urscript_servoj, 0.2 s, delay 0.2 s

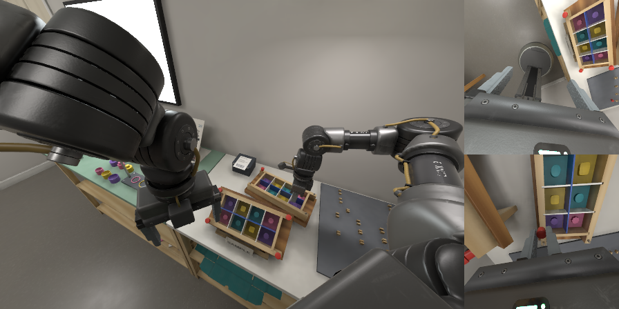R joints 101 68 -114 116 -76 -2 99, 407 -453 996, -1 0 -100, 62 -78 0, 18. L joints 137 -1 -96 121 -57 36 -140, 316 -20 1240, 0 0 -100, 0 -100 0, 110. Torso joints 838. Base. Camera 130 -36 1548, 73 -32 -60, -40 -91 0
servoj([1.7555, 1.1830, -1.9901, 2.0292, -1.3243, -0.0410, 1.7275]) # right
rq_move(213) # right
servoj([2.3871, -0.0189, -1.6717, 2.1075, -0.9937, 0.6231, -2.4395]) # left
rq_move(0) # left
set_torso([0.838])
set_base([0.000, 0.000, 0.0000])

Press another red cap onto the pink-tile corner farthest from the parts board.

servoj([1.7882, 0.9078, -2.0618, 1.7542, -1.2390, 0.0757, 1.7266]) # right
rq_move(255) # right
servoj([2.3908, -0.0163, -1.6702, 2.1034, -0.9948, 0.6307, -2.4436]) # left
set_torso([0.835])
set_base([0.000, 0.000, 0.0003])
